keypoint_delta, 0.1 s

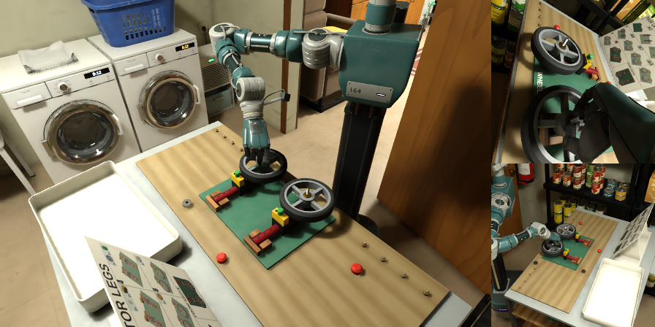R 22 618 751, 1 100 0, 12 0 -99, 6, tips 18 31 107, 18 60 108, 7 45 62, -10 43 56, -22 42 51. Base. Camera 703, -3 64 77, 100 5 0

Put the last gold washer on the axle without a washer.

R500501500501500494499500507t499504497i502492496m500500500r500500501l500500500
